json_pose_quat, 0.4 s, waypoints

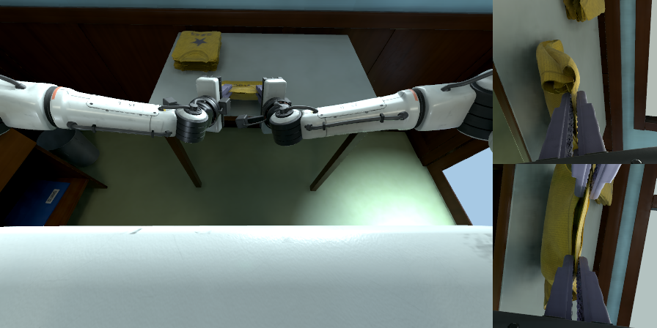R 621 -44 874, 91 15 -38, 39 -1 92, 6. L 624 58 875, 90 -21 -38, 39 -2 92, 6. Base. Head 0 60. Camera 137 0 1256, 50 0 -87, 0 -100 0
{"right": {"position": [0.621, -0.044, 0.874], "rotation": [0.345, 0.561, 0.613, 0.437], "gripper": 0.006}, "left": {"position": [0.624, 0.058, 0.875], "rotation": [0.448, 0.632, 0.540, 0.329], "gripper": 0.006}, "base": [0.000, 0.000, 0.000], "head": [-0.002, 1.050]}

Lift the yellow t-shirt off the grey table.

{"right": {"position": [0.665, -0.045, 0.973], "rotation": [0.188, 0.651, 0.673, 0.298]}, "left": {"position": [0.669, 0.057, 0.973], "rotation": [0.303, 0.692, 0.631, 0.179]}}
